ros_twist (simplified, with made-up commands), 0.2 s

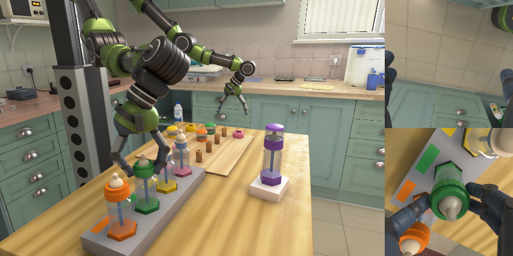R 506 -636 996, 2 1 -100, 83 56 3, 39, tips 0 -29 145, 12 28 146, -12 28 146. L 601 220 896, 0 0 -100, -100 0 0, 126, tips 0 75 145, 12 -74 147, -12 -74 147. Base. Camera 748 -1087 1262, -26 91 -33, 96 26 -2

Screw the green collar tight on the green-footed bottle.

right_twist: {linear: {x: 0.000, y: 0.000, z: 0.004}, angular: {x: -0.01, y: 0.02, z: -0.71}}
right_gripper: {position: 0.026}
right_thumb: {thumb_x: 0.000, thumb_y: -0.065, thumb_z: 0.013}
right_index: {index_x: 0.000, index_y: 0.045, index_z: 0.015}
right_middle: {middle_x: 0.000, middle_y: 0.050, middle_z: 0.015}
left_twist: {linear: {x: 0.000, y: 0.000, z: 0.000}, angular: {x: 0.00, y: 0.00, z: 0.00}}
left_gripper: {position: 0.126}
left_thumb: {thumb_x: 0.000, thumb_y: 0.000, thumb_z: 0.000}
left_index: {index_x: 0.000, index_y: 0.000, index_z: 0.000}
left_middle: {middle_x: 0.000, middle_y: 0.000, middle_z: 0.000}
cmd_vel: {linear: {x: 0.000, y: 0.000}, angular: {z: 0.00}}
